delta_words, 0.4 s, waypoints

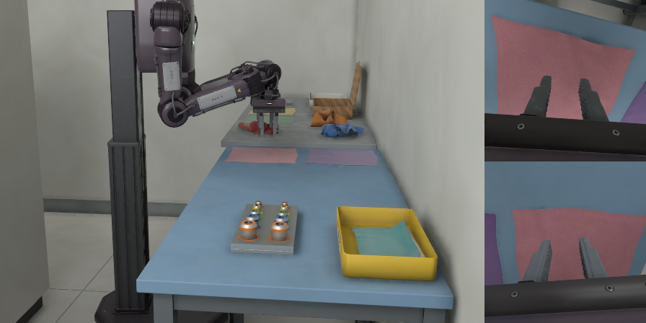R 93 387 2063, 0 100 0, -100 0 -2, 34. L 88 388 2243, 0 100 0, 100 0 3, 34. Base. Camera 493, 0 23 97, 100 0 0

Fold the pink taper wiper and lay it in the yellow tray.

R right 1 down 1 near 1 tipaway 0 L right 1 near 1 tipaway 0 B498505501
